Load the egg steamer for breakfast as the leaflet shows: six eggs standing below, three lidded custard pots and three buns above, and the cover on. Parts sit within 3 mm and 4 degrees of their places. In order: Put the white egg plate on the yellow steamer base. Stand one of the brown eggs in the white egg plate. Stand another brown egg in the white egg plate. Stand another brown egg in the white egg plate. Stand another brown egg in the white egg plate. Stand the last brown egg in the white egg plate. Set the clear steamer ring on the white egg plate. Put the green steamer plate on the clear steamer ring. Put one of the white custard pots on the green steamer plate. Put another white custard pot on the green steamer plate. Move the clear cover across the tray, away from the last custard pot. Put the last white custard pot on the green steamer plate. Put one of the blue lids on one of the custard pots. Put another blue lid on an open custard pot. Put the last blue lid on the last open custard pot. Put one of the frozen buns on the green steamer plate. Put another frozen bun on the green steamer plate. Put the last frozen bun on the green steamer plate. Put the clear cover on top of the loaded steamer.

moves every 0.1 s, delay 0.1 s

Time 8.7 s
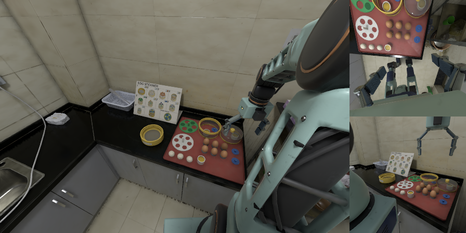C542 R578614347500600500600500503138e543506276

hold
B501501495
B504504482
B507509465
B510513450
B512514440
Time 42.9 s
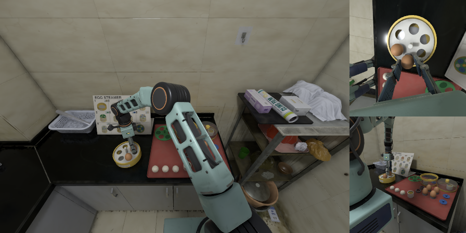C542 R436668366501600491457509590041e498555329

R500512499
R500509499
R500504500
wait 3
R500500500
hold
R500500500500500500510
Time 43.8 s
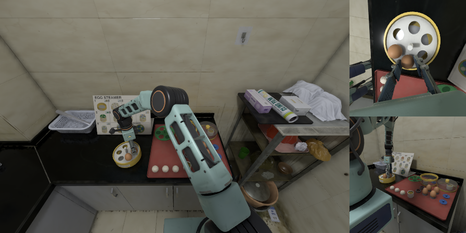C542 R436672366501600491457508590041e497557329

R500500500500500500506
hold
hold
R500499500
R500494500
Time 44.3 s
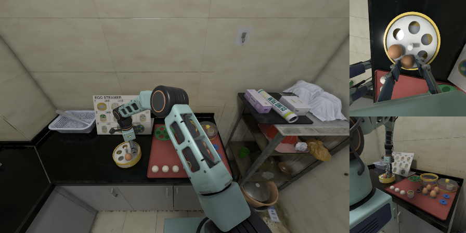C542 R436672366501600491457508590047e497557329

R500487500
R500479500
R501474500
R504470500
R510472500500502499506
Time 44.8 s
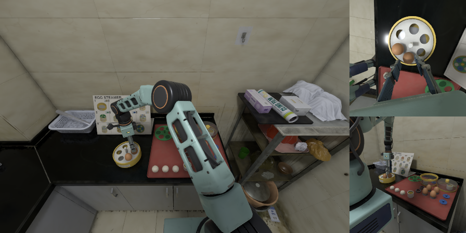C542 R436660366501600492457508590047e500550327

R526480501500506499500
R541490501500509500500
R550497501500513500500
R552501501501515500500
R554503501501516500500
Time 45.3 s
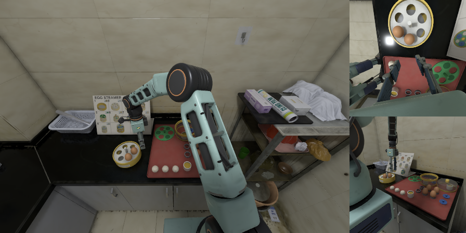C542 R458655367499600493475506597053e514537323

R554505501501517499500
R552506501501517499500
R552507501501516499500
R553507501500516499500
R553508501500517499500
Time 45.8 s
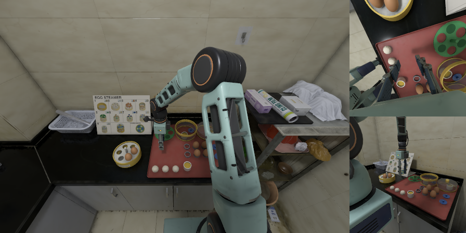C542 R487658367498600496507504600053e527529318

R553509501501517499500
R553510500501516499500
R552510501501516499500
R552510501501517498500
R552510501501517498500
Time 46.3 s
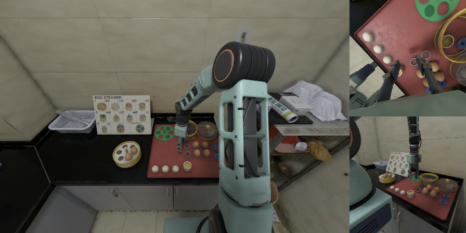C542 R516663368499600498538502593053e538527316

R548510501501516499500
R540509501500515499500
R532507500500514499500
R520505500501510499500
R512503500501506499500
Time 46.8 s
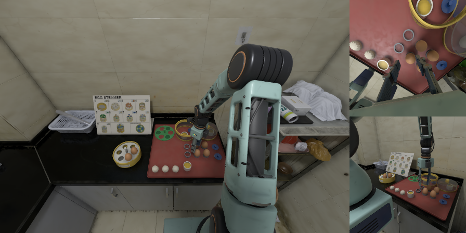C542 R536668368499600500561501579053e545528316

R505501500500503499500
R502500501
hold
R500500500
hold
R500500500500501500500
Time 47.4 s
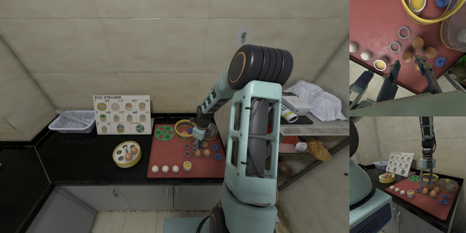C542 R538668368500600500563500578053e545528316

hold
hold
R500507499
R501514499
R500522500
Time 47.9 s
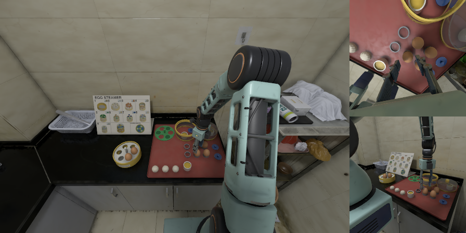C542 R538671368500600500564500577053e545529318

R500526500
R500521500
R501513500
R500506500
hold
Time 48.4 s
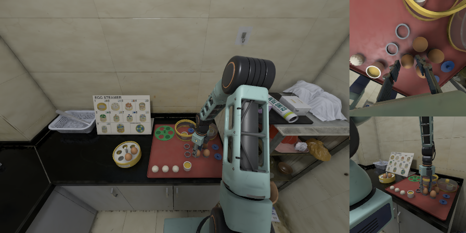C542 R538680368500600500564500577053e545535323

hold
hold
R500500500500500500485
hold
hold
hold
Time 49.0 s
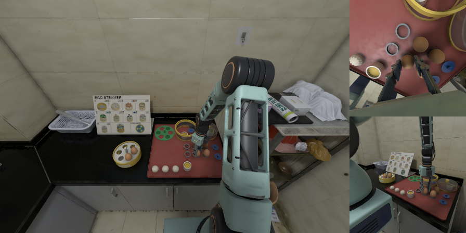C542 R538680368500600500564500577042e545535323

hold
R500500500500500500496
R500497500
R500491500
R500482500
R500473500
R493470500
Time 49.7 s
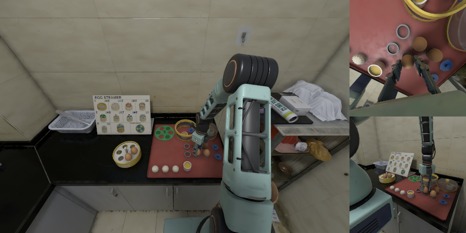C542 R538675368500600500564500577041e545530319

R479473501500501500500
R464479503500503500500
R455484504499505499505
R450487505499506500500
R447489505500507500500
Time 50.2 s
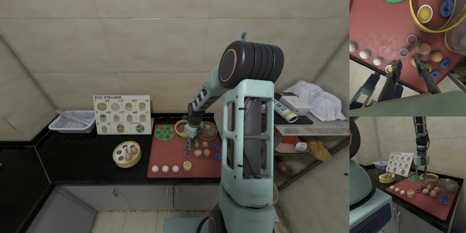C542 R524663369501600500567500574038e537526315

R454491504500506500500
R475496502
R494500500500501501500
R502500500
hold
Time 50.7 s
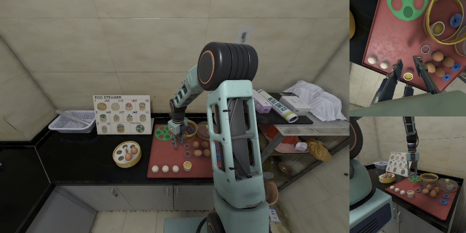C542 R506660370501600499573500568037e527526315

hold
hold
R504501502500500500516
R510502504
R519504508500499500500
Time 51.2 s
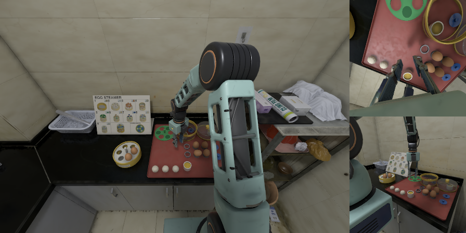C542 R508660372500600499573500568044e528526315

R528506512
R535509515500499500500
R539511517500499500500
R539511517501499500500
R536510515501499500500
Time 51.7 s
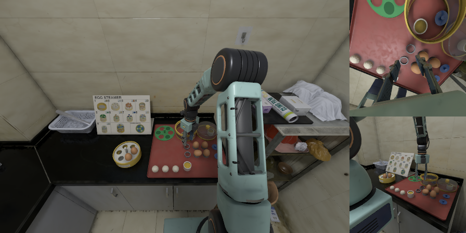C542 R526665380500600499572500570053e538531320

R529509511500499500500
R522508509500499500500
R514506506501499500500
R507503503
R503502502
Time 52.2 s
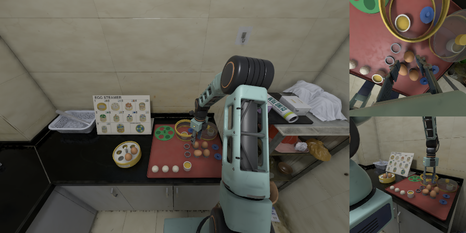C542 R537668384500600500570501571053e544535323

hold
R501500500
hold
R500500500
hold
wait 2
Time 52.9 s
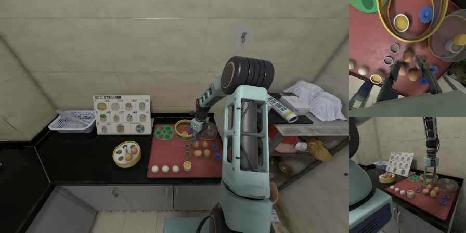C542 R537669384500600500570500571053e544535324

R500507500
R500514500
R501522500
R501526500
R500522500
